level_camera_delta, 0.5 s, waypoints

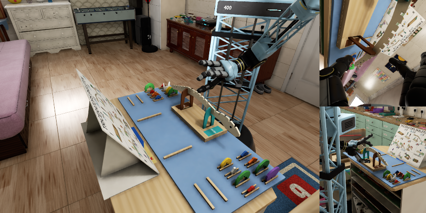R 190 412 801, -90 35 -25, -16 -81 -57, 101, tips 0 -68 176, 30 124 157, 0 57 178, -30 125 157. Base. Camera 1348, 0 56 83, 100 1 0

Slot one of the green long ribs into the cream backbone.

R468502533535522487473t500516500i500499500m500488500r500499500
